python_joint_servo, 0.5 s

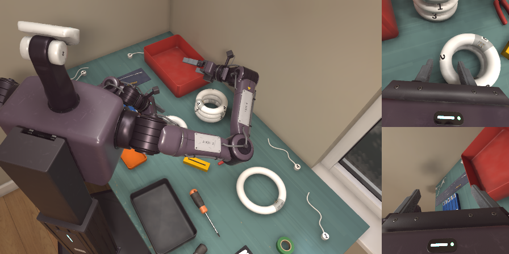R joints 34 63 -21 87 -61 39 -86, 563 -256 248, 34 90 -27, 48 -42 -77, 110. L joints 23 5 -49 103 -57 -58 -126, 399 -177 70, 29 -59 -76, -90 -44 1, 52. Torso joints 693. Base. Camera -386 -398 1134, 58 7 -81, 23 -97 8
right.servo_j([0.587, 1.102, -0.369, 1.524, -1.067, 0.683, -1.496])
right.gripper.move(0.110)
left.servo_j([0.402, 0.086, -0.860, 1.806, -0.999, -1.006, -2.202])
left.gripper.move(0.052)
torso.move(0.693)
base.move(0.000, 0.000, 0.000)

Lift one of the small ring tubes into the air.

left.servo_j([0.440, 0.088, -0.951, 1.717, -0.830, -0.955, -2.296])
